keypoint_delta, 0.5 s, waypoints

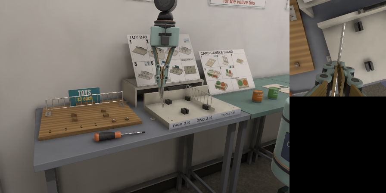R 77 234 932, -3 100 0, 100 3 2, 2. Base. Camera 411, 0 31 95, 100 0 0

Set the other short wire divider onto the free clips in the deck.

R572532542512501493500500505 B500500500
